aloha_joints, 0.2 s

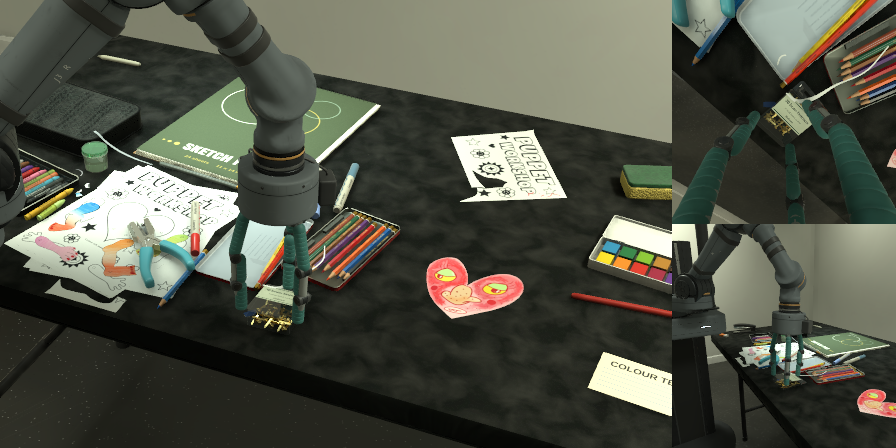R joints -30 -8 37 110 -16 41 31, 476 280 33, 1 -7 -100, -2 100 -7, 76. Torso joints 657. Base. Camera 895 -690 873, -27 78 -56, 94 35 3
[-0.527, -0.145, 0.639, 1.926, -0.285, 0.717, 0.545, 0.59, 0.657, 0.000, 0.000, 0.000]

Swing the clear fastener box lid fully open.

[-0.601, -0.141, 0.713, 1.772, -0.487, 0.954, 0.639, 0.57, 0.657, 0.000, 0.000, 0.000]
